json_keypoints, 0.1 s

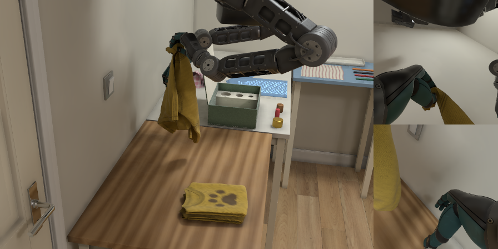R 258 -191 231, -1 0 -100, 97 25 -1, 80, tips 15 -1 124, 21 94 125, 4 94 125, -12 95 122. L 216 53 469, 68 -61 -41, -26 32 -91, 0, tips 10 -46 120, 17 -59 125, 3 -61 125, -12 -56 122. Base. Camera -73 1683 965, 14 -89 -44, -99 -16 2
{"right": {"points": [259.1, -190.2, 351.0, 209.8, -203.1, 231.4, 306.5, -178.3, 230.6], "thumb": [14.9, -0.7, 124.0], "index": [20.8, 94.4, 125.4], "middle": [4.1, 94.0, 125.2], "ring": [-12.2, 95.1, 121.5]}, "left": {"points": [133.9, 126.0, 517.8, 213.1, 56.3, 459.8, 218.3, 49.9, 478.0], "thumb": [10.2, -45.8, 120.4], "index": [16.6, -58.9, 124.6], "middle": [3.2, -61.0, 125.2], "ring": [-12.2, -55.5, 121.9]}, "base": [0.0, 0.0, 0.000]}

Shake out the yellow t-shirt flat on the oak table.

{"right": {"points": [259.2, -190.2, 350.9, 209.7, -203.1, 231.3, 307.0, -178.1, 230.5], "thumb": [15.0, -1.0, 124.0], "index": [20.7, 94.1, 125.2], "middle": [4.1, 93.4, 125.2], "ring": [-12.2, 95.3, 121.6]}, "left": {"points": [131.9, 118.5, 536.3, 221.6, 51.6, 492.0, 225.8, 47.5, 511.1], "thumb": [20.1, -72.0, 105.9], "index": [19.5, -38.2, 115.4], "middle": [4.1, -50.5, 120.4], "ring": [-12.2, -55.0, 121.9]}}
